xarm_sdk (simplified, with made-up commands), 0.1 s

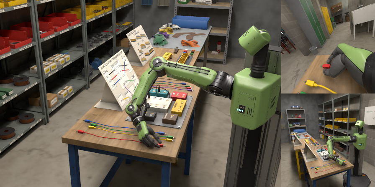R 378 -313 815, -33 72 -61, 91 41 0, 13, tips 15 27 124, 15 67 125, 6 43 74, -10 41 66. Base. Camera 1492 497 1676, -71 -59 -40, -64 76 1
arm.set_servo_cartesian([378.2, -312.5, 815.2, -179.9, -52.4, 114.4])
arm.set_gripper_position(111)
arm.move_thumb(14.8, 27.4, 123.9)
arm.move_index(15.0, 66.7, 125.5)
arm.move_middle(6.3, 43.2, 74.1)
arm.move_ring(-9.8, 40.5, 65.9)
base.move(0.0, 0.0, 0.0)

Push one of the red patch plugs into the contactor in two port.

arm.set_servo_cartesian([378.2, -312.8, 813.0, -180.0, -51.9, 114.5])
arm.set_gripper_position(112)
arm.move_thumb(14.9, 27.2, 123.9)
arm.move_index(14.5, 66.4, 125.4)
arm.move_middle(6.3, 43.3, 74.0)
arm.move_ring(-9.8, 40.5, 66.0)
base.move(0.1, 0.0, 0.0)
